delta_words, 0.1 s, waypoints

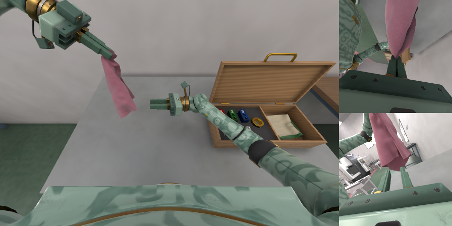R -73 376 317, -99 -8 -7, -9 29 95, 27. L -177 165 330, 74 67 -7, 10 -1 100, 2. Base. Head 0 54. Camera 591, 0 81 58, 100 0 0

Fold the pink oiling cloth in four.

R left 5 up 8 near 1 tipnear 7 ccw 1 tipleft 3 open 3 L up 8 tipaway 0 close 2 E499500
